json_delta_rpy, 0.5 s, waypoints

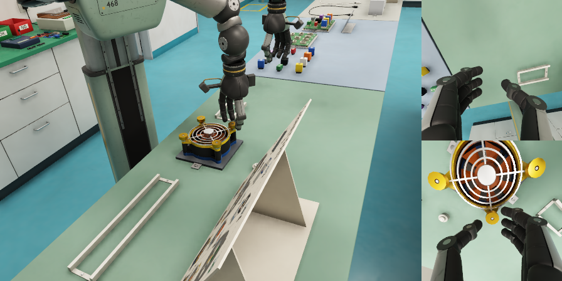R 505 84 86, -4 1 -100, -92 39 4, 34, tips 0 -27 145, 23 25 147, 0 25 147, -23 25 147. L 370 395 162, -1 -2 -100, 10 -99 2, 34, tips 0 27 145, 23 -25 147, 0 -25 147, -23 -25 146. Base. Camera 1149 -475 573, -68 49 -54, 62 78 -8

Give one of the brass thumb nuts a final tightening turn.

{"right": {"position": {"x": -1.1, "y": -0.7, "z": -7.8}, "rotation": {"roll": 0.0, "pitch": -0.1, "yaw": -0.2}, "grip": 0.25, "thumb": {"thumb_x": 0.0, "thumb_y": 2.5, "thumb_z": 0.0}, "index": {"index_x": 0.0, "index_y": -3.5, "index_z": 0.0}, "middle": {"middle_x": 0.0, "middle_y": -3.0, "middle_z": 0.0}, "ring": {"ring_x": 0.0, "ring_y": -3.5, "ring_z": 0.0}}, "left": {"position": {"x": -0.2, "y": -0.1, "z": 0.0}, "thumb": {"thumb_x": 0.0, "thumb_y": -0.4, "thumb_z": -0.1}, "index": {"index_x": 0.0, "index_y": 0.6, "index_z": -0.8}, "middle": {"middle_x": 0.0, "middle_y": 0.1, "middle_z": 0.1}, "ring": {"ring_x": 0.0, "ring_y": -0.2, "ring_z": 0.0}}, "base": {"forward": 0.1, "left": 0.1, "turn_left": 0.0}}
